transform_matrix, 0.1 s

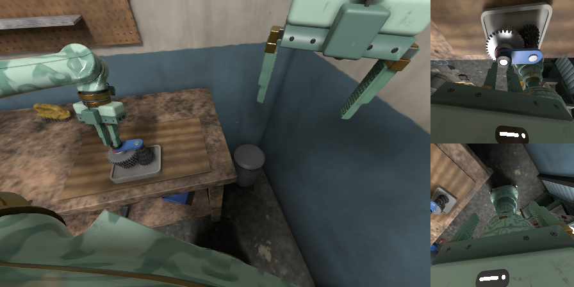R 346 -38 399, 0 0 -100, 0 -100 0, 110. L 309 421 168, -33 -7 -94, 21 -98 -1, 21. Base. Camera 120 24 543, 59 20 -78, 32 -95 0
right matrix: 1.000 0.000 -0.001 0.346 0.000 -1.000 0.000 -0.038 -0.001 0.000 -1.000 0.399; gripper: 0.110
left matrix: 0.918 0.212 -0.334 0.309 0.201 -0.977 -0.065 0.421 -0.340 -0.007 -0.940 0.168; gripper: 0.021
base: 0.000 0.000 0.000

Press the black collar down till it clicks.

left matrix: 0.919 0.211 -0.333 0.309 0.201 -0.977 -0.064 0.422 -0.339 -0.008 -0.941 0.162
